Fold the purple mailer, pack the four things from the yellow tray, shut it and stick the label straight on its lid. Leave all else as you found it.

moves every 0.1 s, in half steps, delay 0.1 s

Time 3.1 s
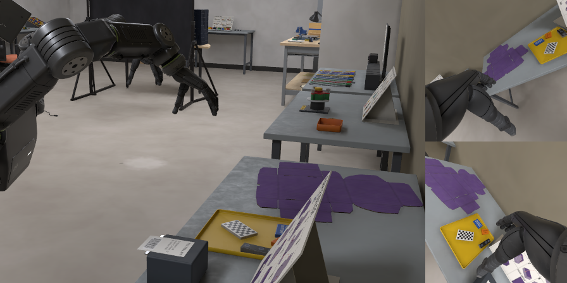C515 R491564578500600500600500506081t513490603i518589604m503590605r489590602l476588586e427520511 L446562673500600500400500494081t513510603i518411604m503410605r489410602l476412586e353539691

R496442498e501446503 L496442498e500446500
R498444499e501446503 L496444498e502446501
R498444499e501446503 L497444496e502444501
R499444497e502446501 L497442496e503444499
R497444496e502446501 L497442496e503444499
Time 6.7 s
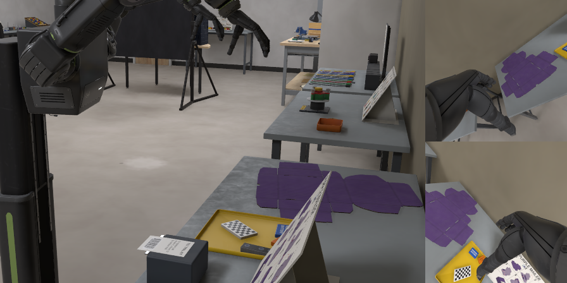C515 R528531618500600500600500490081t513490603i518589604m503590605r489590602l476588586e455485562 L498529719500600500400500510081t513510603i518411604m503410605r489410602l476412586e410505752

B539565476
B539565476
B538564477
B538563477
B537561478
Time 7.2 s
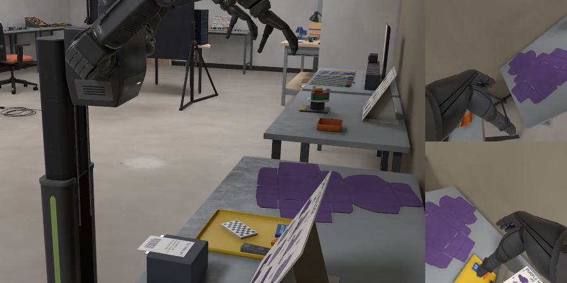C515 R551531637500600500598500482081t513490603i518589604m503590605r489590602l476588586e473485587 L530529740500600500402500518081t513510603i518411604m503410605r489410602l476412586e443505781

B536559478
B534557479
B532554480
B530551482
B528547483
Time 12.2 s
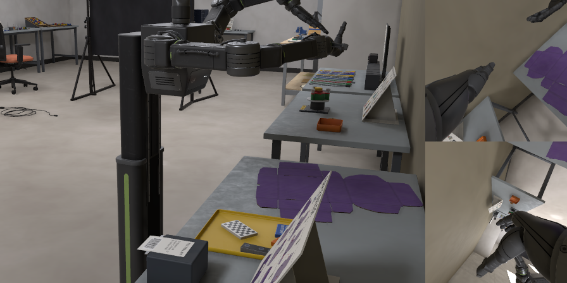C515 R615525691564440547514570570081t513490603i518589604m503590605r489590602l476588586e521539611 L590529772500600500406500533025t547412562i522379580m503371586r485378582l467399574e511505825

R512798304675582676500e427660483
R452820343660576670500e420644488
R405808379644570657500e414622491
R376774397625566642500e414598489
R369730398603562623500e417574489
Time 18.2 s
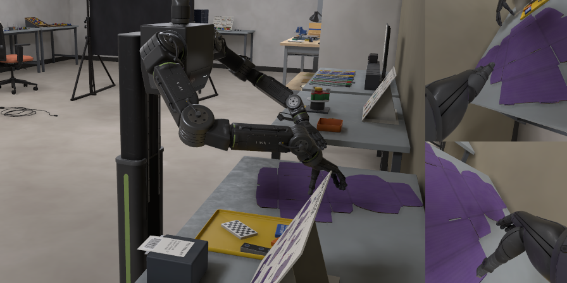C515 R589634619506600503593493536081t513490603i518589604m503590605r489590602l476588586e491582603 L598641749506599487455514588024t547412562i522380581m503371586r485378582l467399574e532568815

R507566470490520526500 L520574509511484506500
R505570475490516522500 L508566507
R499564486494510515500 L501552503504496500500
R495552493 L496540503
R489530499 L491524504
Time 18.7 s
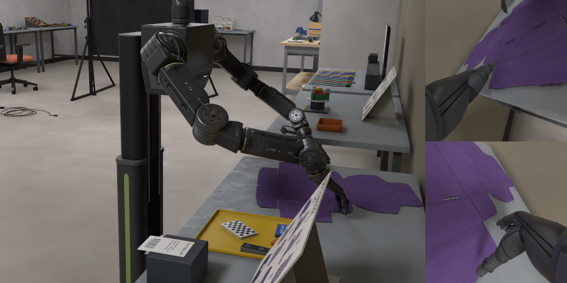C515 R590648614490599498596511525081t513490603i518589604m503590605r489590602l476588586e500582610 L601656751503600493447507585024t547412562i522380581m503371586r485378582l467399574e534577808

R484514505 L485510503
R471506507 L476502507m501500500
R462506511500500500500 L466500508
R444506515m501496501 L450500516e484476530
R428504522 L434500521
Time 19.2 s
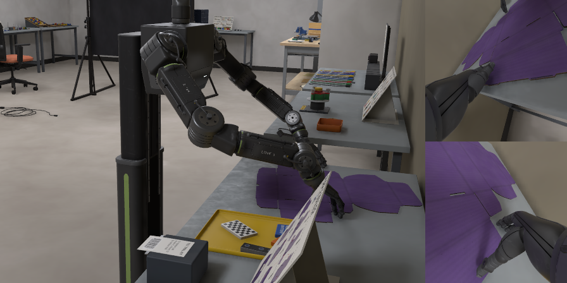C515 R586650615491600497597509524081t513490603i518589604m502594604r489590602l476588586e497584610 L597658752504600494447507585025t547412562i522379581m503370584r485378582l467399574e533577809

R415504526m502494502 L422500525
R409504528m501493502 L416500524
R408504527500502504500m501494502 L413500525m501502502
R410504526m501494502 L415500526
R415504526i500498501 L418500524
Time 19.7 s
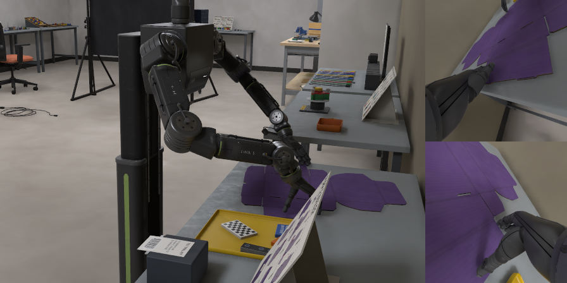C515 R570650620492600497597509523081t513490603i517590604m503590605r489590602l476588586e482586602 L582658758504600494447508585025t547412562i522379580m503370584r485378582l467399574e527570818

R423506524e445490479 L428500522i500501502m501503503
R445506517m501495501 L449500513
Li500501501m501503503
Lm501503503
R493506501i501499500 Lm501503504
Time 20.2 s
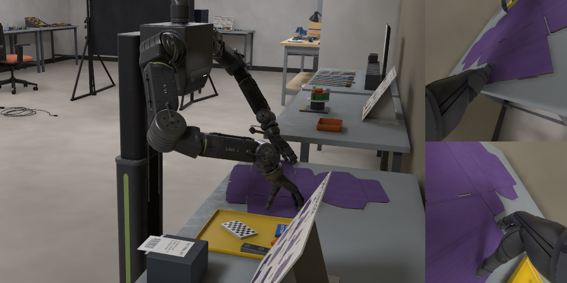C515 R558650624491600497597509523081t513489603i517589604m504590605r489590602l476588586e471585598 L570658761504600494447508585025t547412562i522380582m503371585r485378582l467399574e523563822

L497502501502502501500m501503504l500498498
Rm500495501
Li500499499m502502503
L499502502
Li501499498m502502502l500500499
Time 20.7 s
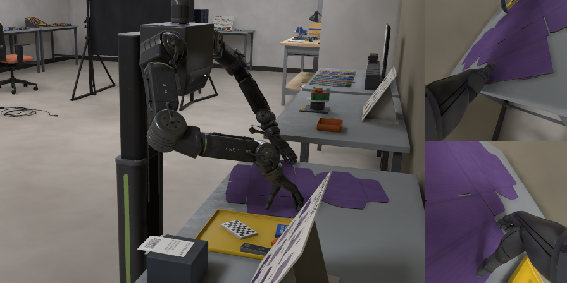C515 R558650624491600497597509523081t513489603i518589604m503590605r489590602l476588586e471585598 L570658761504600493448508585025t547412562i522380582m503371585r485378582l467397572e523563822

Lm502505505
Li501500499m502503503
Rm501494501 Lm502506506l499500500 B496502497
Li500499497m502502501l500500499 B486506489
Li500499497m503502500 B472512479
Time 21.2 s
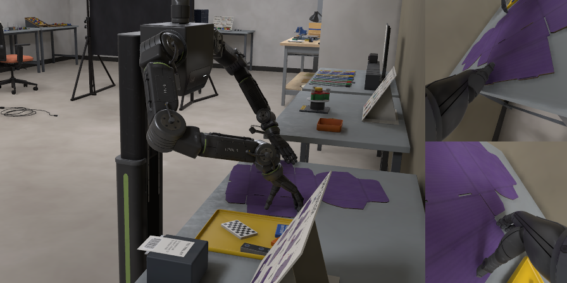C515 R558650624491600497597509523081t513489603i518589604m503591605r489590602l476588586e470585599 L570658761504600493448508585024t547412562i523380583m503372587r485378582l467398574e523563823

Ri500497501 Li501498496 B459519469
Ri500495501m501491502 Li501498495m503505503l500500499 B450523463
Ri500494502 Li500500498m502504502l499497496 B447524460
Ri500494502 Li499501502m501503502l499497496 B450523462
Ri500494502m500495501 Li499502504m501501501 B458519468
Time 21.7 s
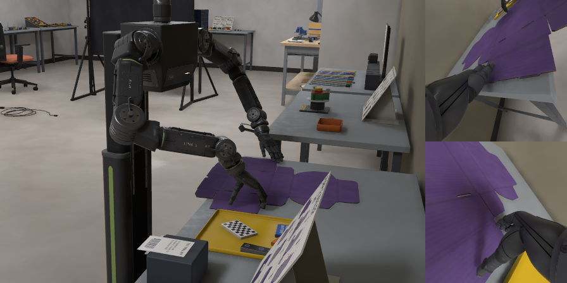C515 R527650631491600498599509511081t513489603i518586605m504587606r489590602l476588586e441585614 L557658766504600493459508591024t547412562i523379578m505373585r485378582l467400575e519563831

Rm500497501 L505502496i500501503m501501502 B471513478
Ri500496501m500499500 Lm501500501 B487506490
Rm500501500 Lm500502503
Rm499502499
Ri499499500m499504500 Lm499502503
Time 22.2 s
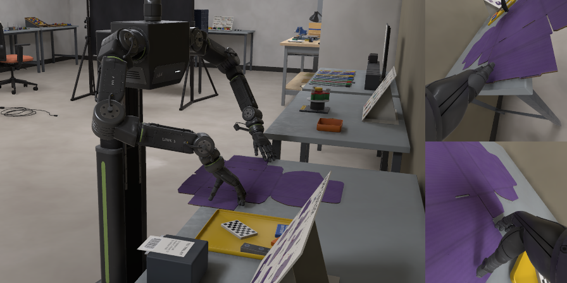C515 R516650636490600499599510506080t513489603i518580606m504583606r489590602l476588586e425585626 L552658768503600493464507593024t547412562i523379581m505372585r485378582l467399574e517563837

Rm499505500
Rm499505500 Lm499502503
Ri498501500m500505500 Lm499503504
Rm500505499
Rm500505499 Lm499502503
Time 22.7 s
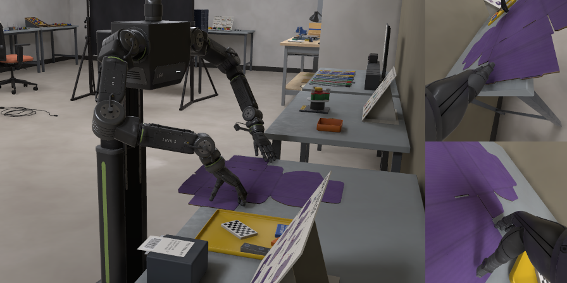C515 R516650635491600499599510506081t513489603i518580606m503587606r489590602l476588586e425585625 L552658768503600493464508593024t547412562i523379581m504372586r485378582l467399574e517563837

Ri498501499m500504499
Ri498502499 Lm499501502
Rm500499500 Lm499502502
Rm500498500 Lm499503503
R498500499500500500500 L498500499500500500500
Rm501498501 L496500500m499502502
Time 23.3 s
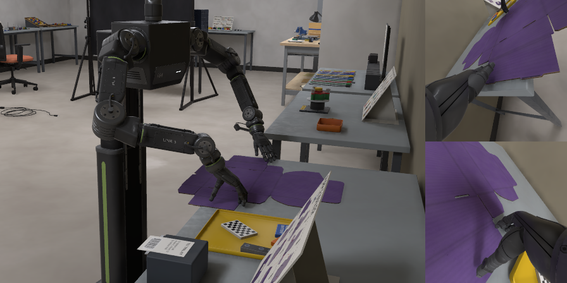C515 R516650636490600499599510506081t513489603i517581606m503591605r489590602l476588586e426585625 L552658768503600493464508593025t547412562i523379581m504371586r485378582l467398574e517563837

R503486506i498501500 L508486498500502500500
R510454524500502500500 L532458492497508501500m499501501
R516438554501502498500i499500500 L558448486492518498500
R512450594500504496500i501505499 L574464482485528498500m500499499
R508476623501504494500i502507499 L580494480479538497500m501499498
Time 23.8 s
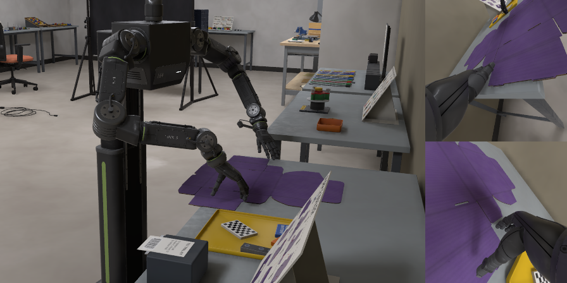C515 R517644639491600499599509505081t513489603i515582606m504589606r489590602l476588586e426584625 L556653767503600492468509594024t547412562i523380581m503373587r485378582l467398574e517562837

R503494639501504494500 L582512479475542495500
R504500642501504494500 L582520479475542495500m501499499
R504502642501504494500 L581522478475542495500
R502502641501504494500 L566518479480536496500l500500499
R501502642501504494500 L540510486488524498500
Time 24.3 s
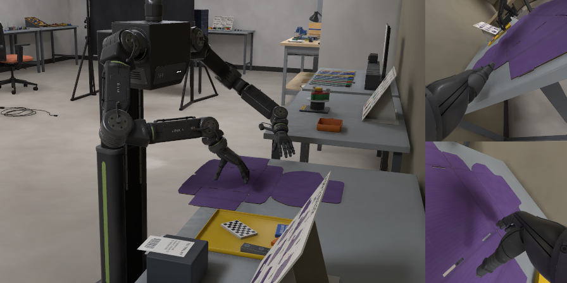C515 R519642666495600500600505502081t513489603i517587605m504589606r489590602l476588586e429594634 L574655762500597475496525597025t547412562i523380581m504371585r485378582l467398573e519581823

R501502642499504493500
R500502644499506493500e533548589 Ll500498497
R501506640499504493500
R502520629501504494500
R503536602
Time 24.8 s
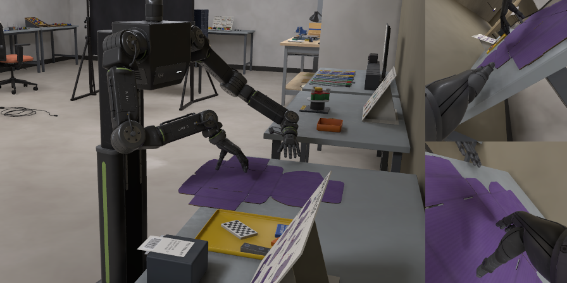C515 R520642696500600500600500499081t513489603i517587605m504589606r489590602l476588586e435605652 L579656760498595469506531595025t547412562i523380581m504371586r485378582l467399575e523585814

R499548564502502496500
R498546529
R496530507
hold
R496506498m500501500
